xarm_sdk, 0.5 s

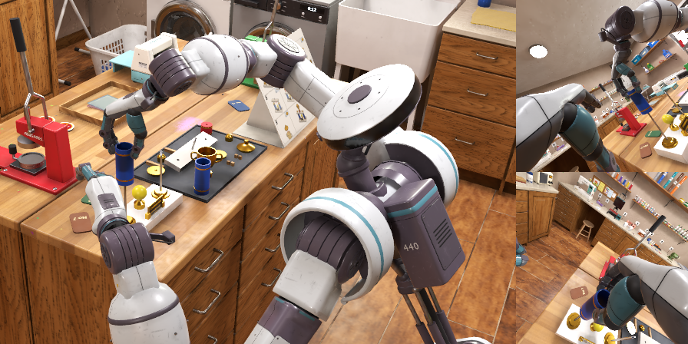R 665 240 250, 1 0 -100, 99 16 1, 36, tips 22 31 153, 34 87 154, 9 88 155. L 565 431 222, 69 -31 -66, -60 28 -75, 119, tips 21 14 152, 30 -130 154, 6 -130 154. Base. Camera -403 1302 1081, 47 -73 -51, -81 -58 8
right.set_servo_cartesian([665.0, 240.3, 250.3, 179.6, 0.2, 99.2])
right.set_gripper_position(255)
right.move_thumb(21.7, 31.3, 152.9)
right.move_index(33.8, 86.9, 154.4)
right.move_middle(9.2, 87.9, 154.6)
left.set_servo_cartesian([564.7, 430.8, 222.3, -131.1, 0.2, -114.5])
left.set_gripper_position(850)
left.move_thumb(21.3, 13.5, 151.9)
left.move_index(29.9, -129.6, 153.6)
left.move_middle(5.8, -130.1, 154.5)
base.move(0.0, 0.0, 0.0)

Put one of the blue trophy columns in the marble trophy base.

right.set_servo_cartesian([665.0, 240.6, 152.2, 179.5, 0.0, 99.3])
right.set_gripper_position(150)
right.move_thumb(22.9, 48.1, 149.1)
right.move_index(32.7, 78.6, 152.4)
right.move_middle(9.0, 80.3, 152.2)
left.set_servo_cartesian([565.0, 430.5, 222.5, -131.1, 0.2, -114.5])
base.move(0.1, 0.0, 0.0)
